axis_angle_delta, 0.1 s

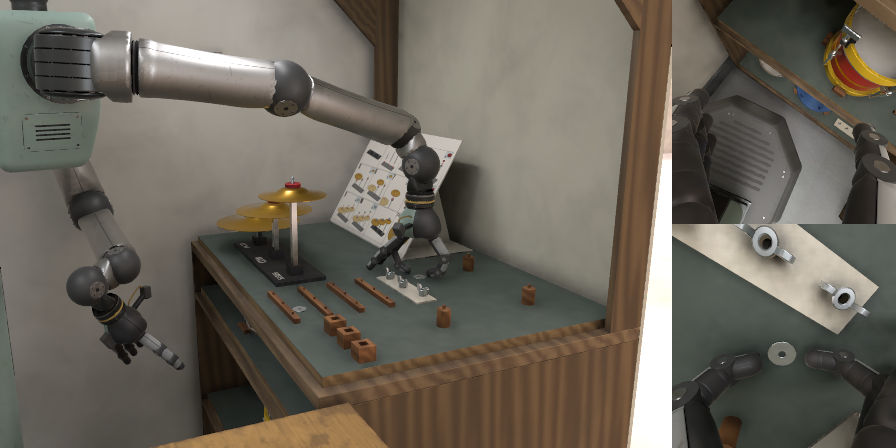R 690 -373 823, 0 0 -100, -43 90 0, 35, tips 0 -27 129, 23 102 129, 0 25 131, -23 103 129. L 208 -81 650, 53 15 -83, 37 -93 6, 126, tips 0 76 145, 23 -74 147, 0 -74 147, -23 -74 147. Base. Camera -155 -1371 1254, 52 82 -24, 84 -54 -1

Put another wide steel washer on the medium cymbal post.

right position: 0.0 -0.1 -0.5; rotation: -0.40 -0.91 -0.02 0.1; gripper: 3.5; thumb: 0.0 0.0 0.0; index: 0.0 0.0 0.0; middle: 0.0 -0.1 0.0; ring: 0.0 0.1 0.0
left position: 0.0 0.0 0.0
base: 0.0 0.0 0.0
